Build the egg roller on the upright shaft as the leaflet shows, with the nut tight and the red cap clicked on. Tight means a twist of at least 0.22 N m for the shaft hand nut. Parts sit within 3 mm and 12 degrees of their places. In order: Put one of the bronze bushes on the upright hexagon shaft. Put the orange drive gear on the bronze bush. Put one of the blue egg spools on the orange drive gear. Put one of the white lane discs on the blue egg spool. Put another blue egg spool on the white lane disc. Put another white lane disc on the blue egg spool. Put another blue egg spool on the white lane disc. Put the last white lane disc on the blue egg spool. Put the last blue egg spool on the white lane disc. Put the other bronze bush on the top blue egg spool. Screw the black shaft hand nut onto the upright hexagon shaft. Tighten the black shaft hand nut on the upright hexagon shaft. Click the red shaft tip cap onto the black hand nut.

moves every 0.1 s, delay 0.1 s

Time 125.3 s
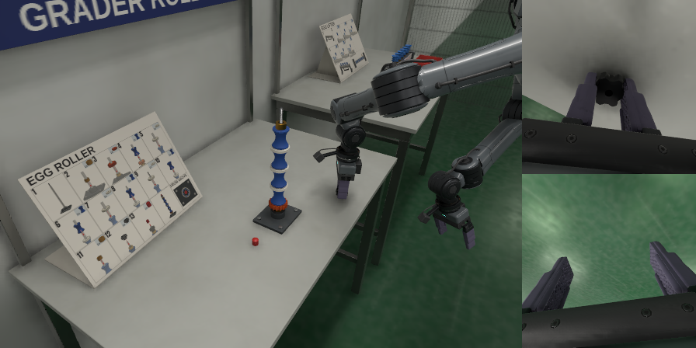C533 R656704475540591492462524589094e704617522 L563674496500600500512500599031e568566434

L491457496500493500500e491474489
L486454492500488500500
L483453491500484499500
L481455490499482499500
L481456491499482500500e495467490
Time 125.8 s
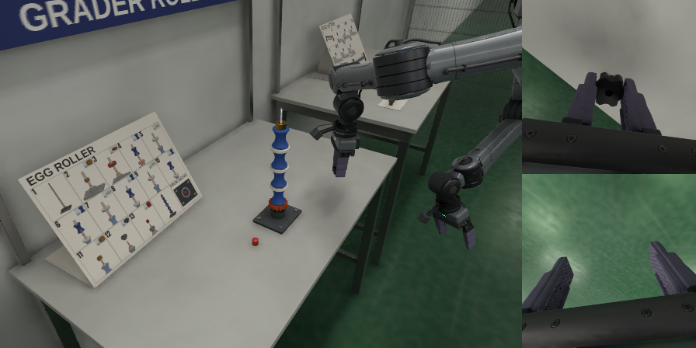C533 R655704475540591492462524589094e704617522 L557650493500600500491500600031e564553427

L481456491500481500500e495458492
L481456490500481500500e497457492
L482457490500482500500e501459494
L482457491500482500500e502456495
Re500501501 L481458491499482499500e504459497
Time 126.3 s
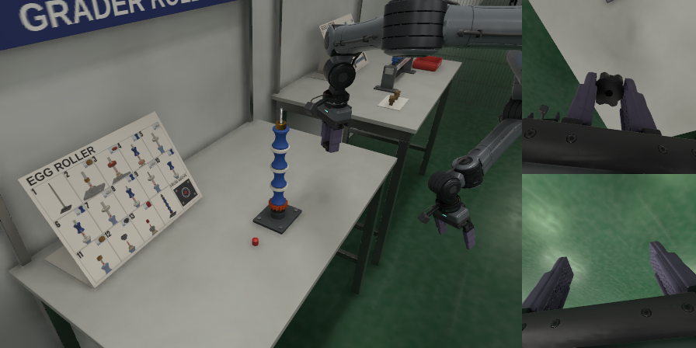C533 R656704475540591492462524589094e704617522 L547626487499600500457499590031e563532421

L481457491500482499500e506463498
L482458491500482500500e507468495
L481457490500481500500e508468497
L480459490499481500500e508472499
L480460490500482500500e509472501
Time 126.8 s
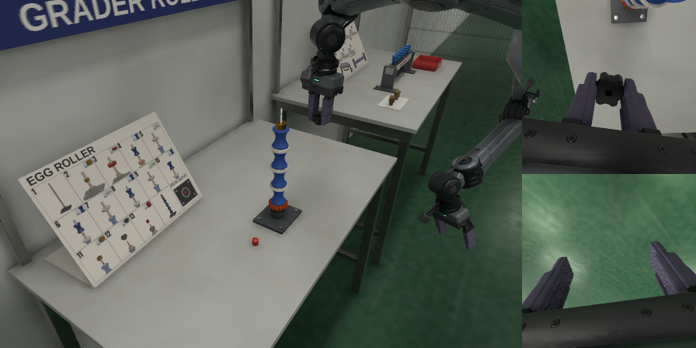C533 R656704475540591492462524589094e704617522 L536602482500600500428500569031e566512419

L479462490500482500500e509476501
L477465489500482500500e507482503
L475471487500482500500e506483507
L470483485499482500500e503491509
L467495484499482500500e498502511
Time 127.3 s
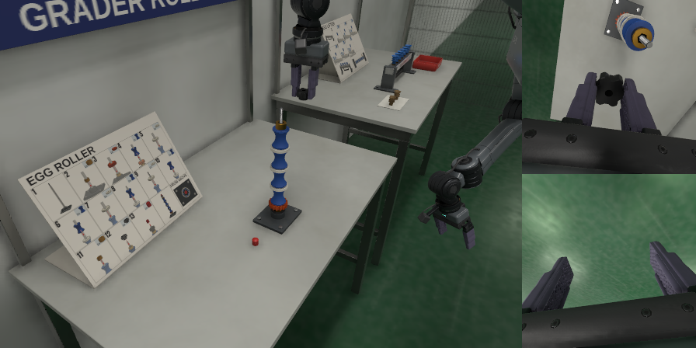C533 R656704475540591492462524589094e704617522 L523584475500600500409500540031e571500420

L470505485500485500500e496508509
L476507488500489501500
L486505493500494501500
hold
hold
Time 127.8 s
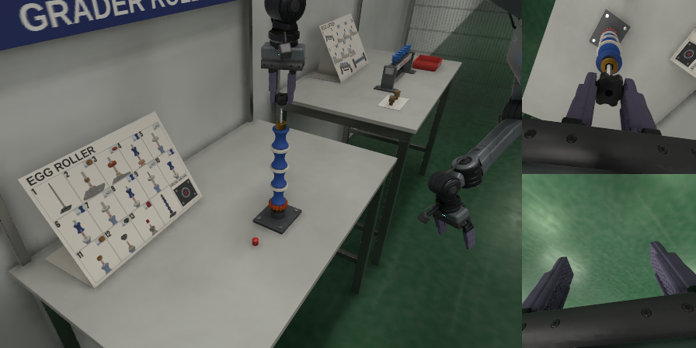C533 R655704475540591492462524589094e704617522 L511585469500600500402500520031e569503424

L500500500
L500501500
L500505499
L501509499
L501511500
L500511500
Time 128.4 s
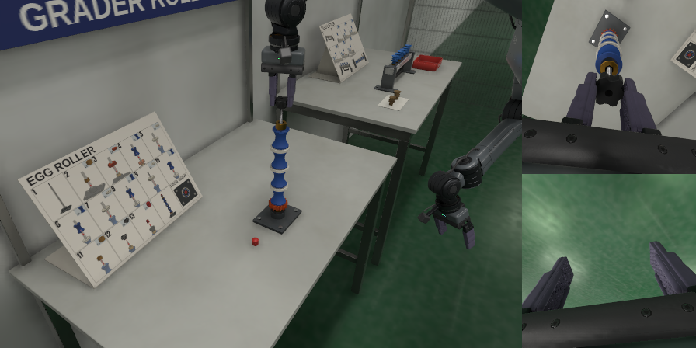C533 R655704475540591492462524589094e704617522 L511588469500600500402500521031e569504424

L500513500
L500514500
L500514500
L500513500
L500508500
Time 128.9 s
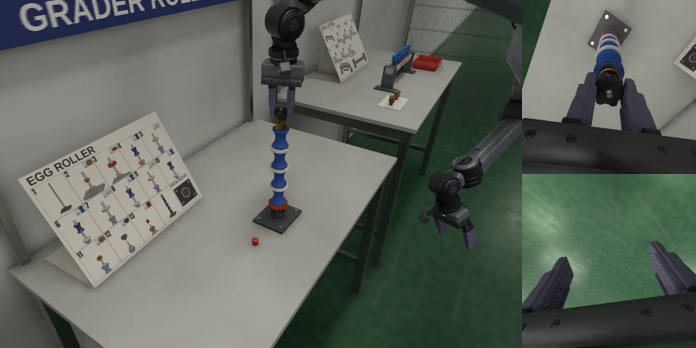C533 R655704475540591492462524589094e704617522 L511595469500600500402500520031e567507423

hold
hold
L500502501500522500506
L500502501500544500500
L500502501500551500500
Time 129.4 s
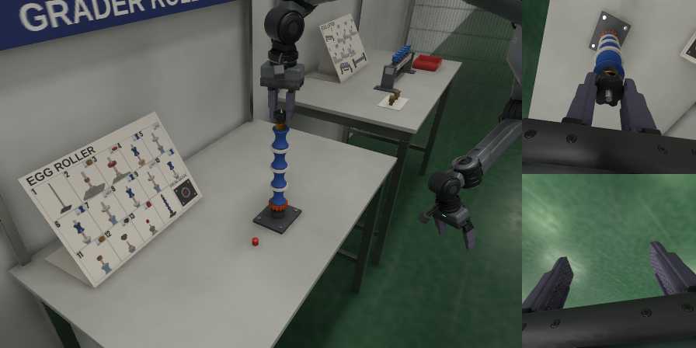C533 R655704475540591492462524589094e704617522 L511596469500600500409500542031e567508423

L500502501500551500500e500499502
L501502500500552500500
L501502500500552500500e499502500
L501502500500552500500
L501502500500552500500e499502501
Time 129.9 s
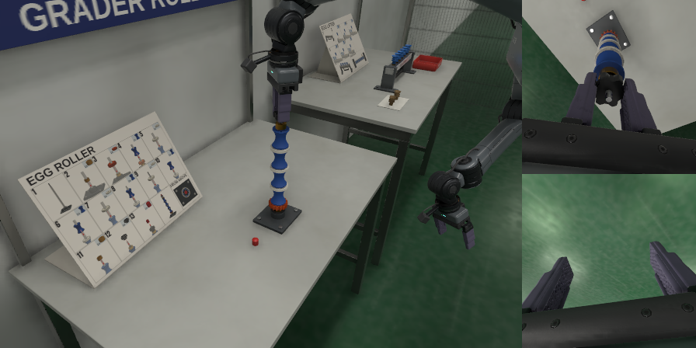C533 R655704475540591492462524589094e704617522 L511596469500600500483500599032e568506424

L501502500500552500500e499502500
L501502500500551500500e499501500
L501502500500551500500e499501501
L501502500500551500500e500500500
L501502500500552500500e500500500
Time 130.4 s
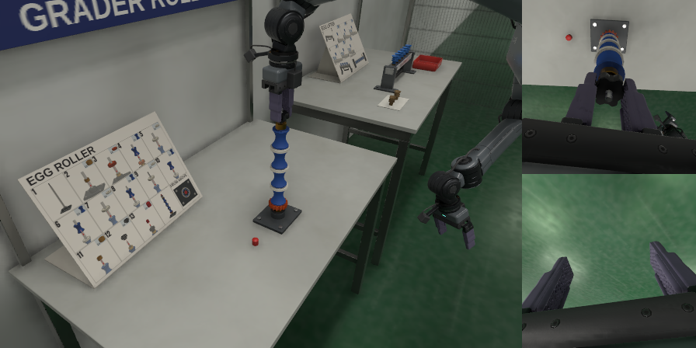C533 R655704475540591492462524589094e704617522 L511596469500600500573500569032e568506424

L500502500500552500500e499502500
L500502500500551500500
L500502500500551500500e499502500
L500502500500551500500
L500502500500548500500
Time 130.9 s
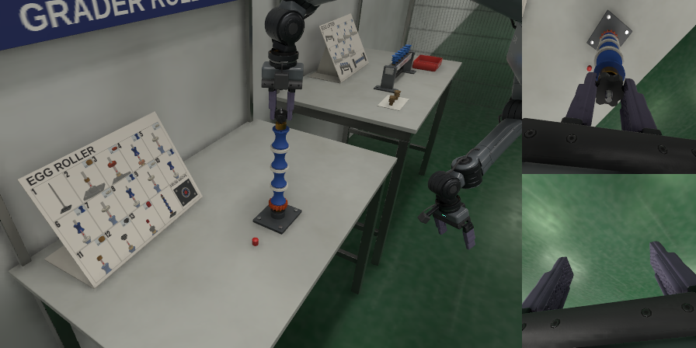C533 R655704475540591492462524589094e704617522 L511596469500600500598500479032e568506424

L500501500500530500500
L500501500500510500500
hold
hold
L500501500500500500515
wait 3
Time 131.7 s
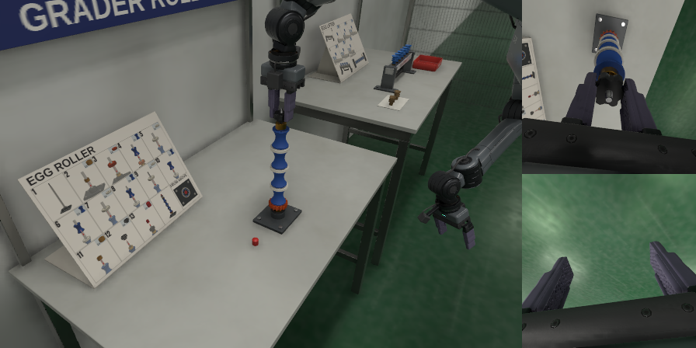C533 R655704475540591492462524589094e704617522 L511596469500600500583500445032e568504425

hold
hold
L500500500500488500500
L500500500500467500500
L500500500500452500500
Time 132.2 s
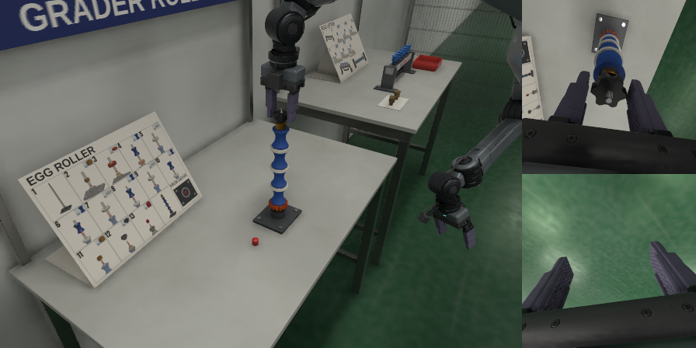C533 R655704475540591492462524589094e704617522 L511597469500600500587500451047e568505425

L500500500500448500500
L500500499500447500500
L500500499500447500500
L500500500500448500500e497508500
L500500500500448500500e499502501
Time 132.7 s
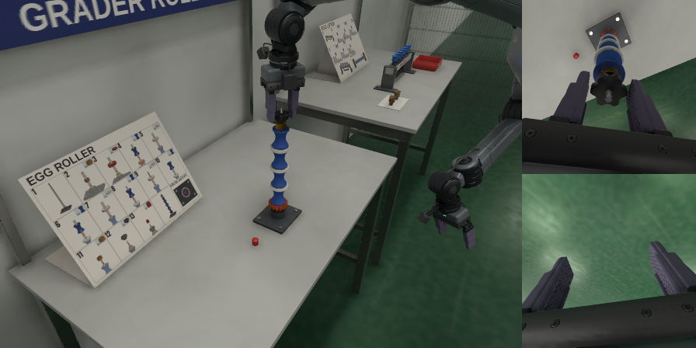C533 R655704475540591492462524589094e704617522 L511597469500600500590500544047e566511422

L500500501500447500500e500499502
L500500500500447500500
L500500500500448500500e500499501
L500500500500448500500
L500500500500447500500e500498501
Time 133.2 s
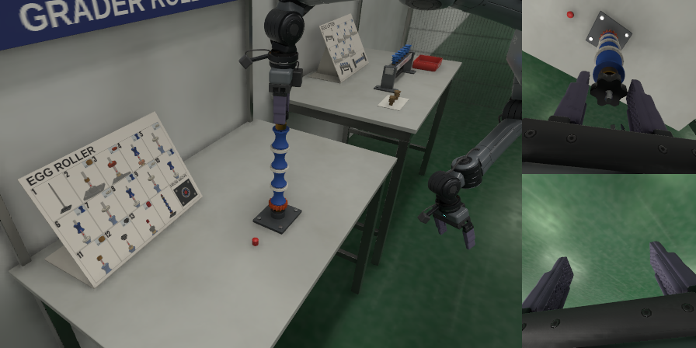C533 R655704475540591492462524589094e704617522 L511597469500600500511500599047e566512422

L500501499500447500500
L500499500499448500500e500500502
L500500500500448500500e500498503
L500500501500448500500e501498501
L500500500500447500500e500500500
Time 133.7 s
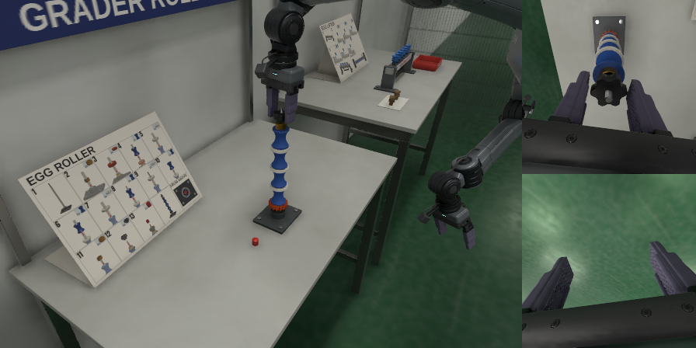C533 R655704475540591492462524589094e704617522 L511597469500600500422500563047e566511423

L500500500500447500500e500500500
L500500500500447500500e500499500
L500500500500448500500
L500500500500448500500e500500500
L500501499500447500500e500499501
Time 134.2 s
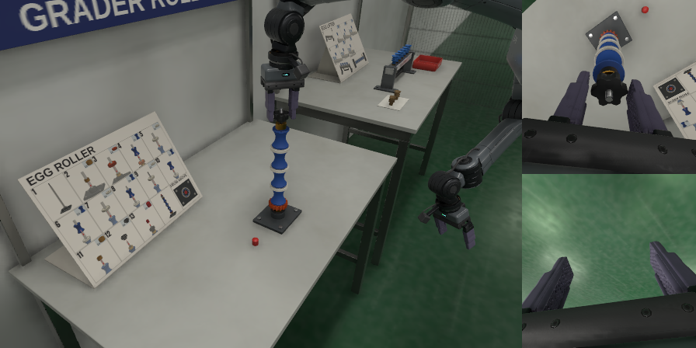C533 R656704475540591492462524589094e704617522 L511596469500600500405500467047e566512422

L500500500500447500500e501497501
L500500500500447500500
L500499500500448500500e500500500
L501500500500460500500
L500500500500481500500
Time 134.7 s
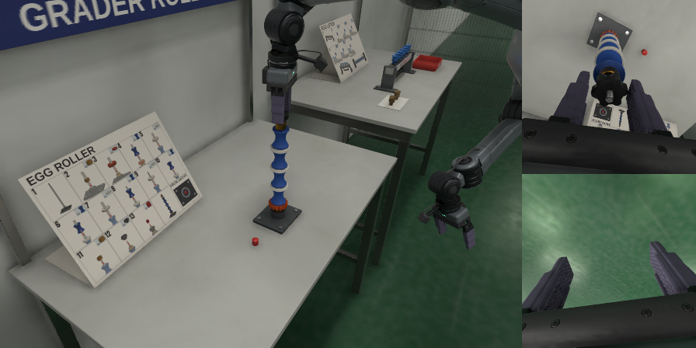C533 R655704475540591492462524589094e704617522 L511597469500600500477500403047e566512422

hold
L500500500
L500500500500500500497
L500500500500500500497
hold
L500500500500500500497
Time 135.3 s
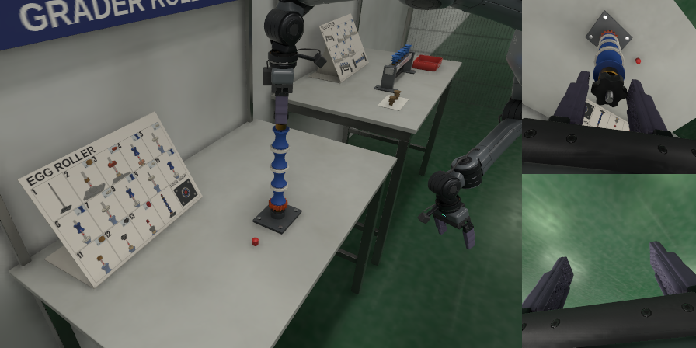C533 R655704475540591492462524589094e704617522 L511597469500600500494500400044e566512422

hold
L500500500500500500497
hold
L500500500500500500497
hold
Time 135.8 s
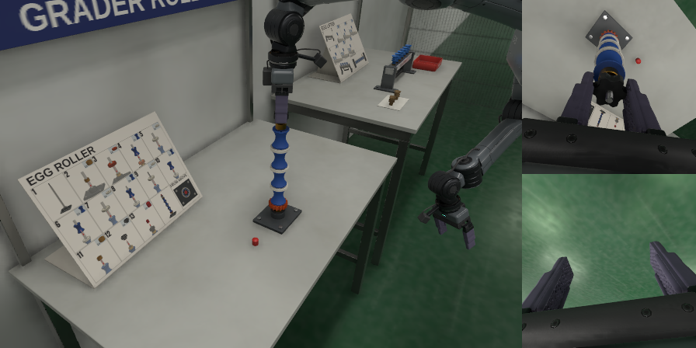C533 R655704475540591492462524589094e704617522 L511597469500600500494500400038e566512422

L500500500500500500497
hold
L500500500500500500497
hold
L500500500500500500497
L500500500500512500497
L500500500500534500497e502491503
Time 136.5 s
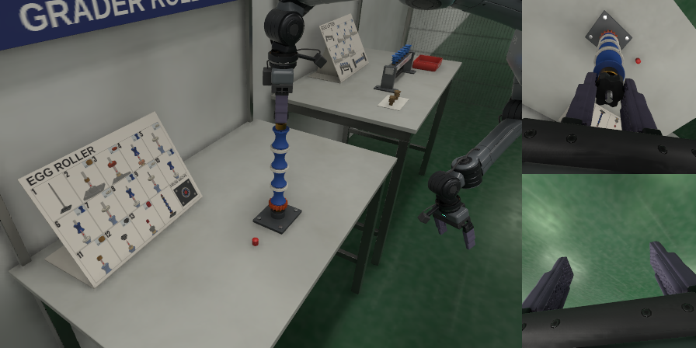C533 R655704475540591492462524589094e704617522 L511597469500600500494500400032e566512422

L500500500500549500497
L500500500500553500497
L500500500500553500497
L500500500500553500497
L500500500500554500497e501497502
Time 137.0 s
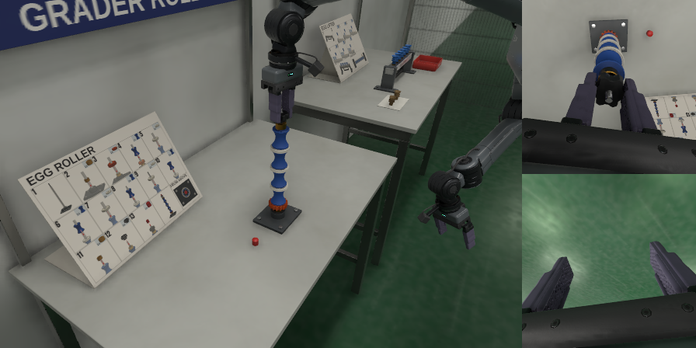C533 R655704475540591492462524589094e704617522 L511597469500600500421500438032e567507424

L500499500500554500497
L500499500500553500497e500500500
L500499500500553500500e499502500
L500499500500553500497e500500500
L500499500500554500497e499501501
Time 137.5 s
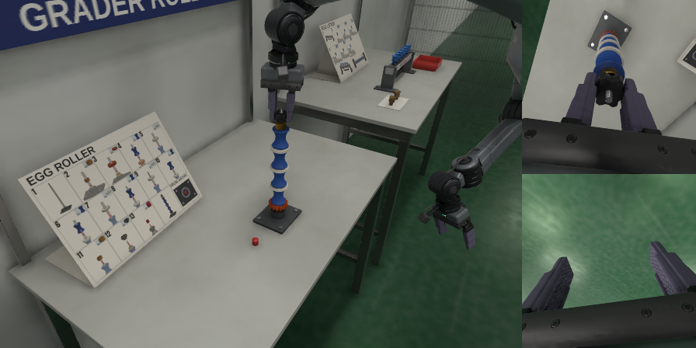C533 R655704475540591492462524589094e704617522 L511597469500600500406500534032e568507424

L500499500500554500497
L500499500500553500500e500499501
L500499500500553500500e499501501
L500499500500553500500e500500500
L500499500500554500500e499501501
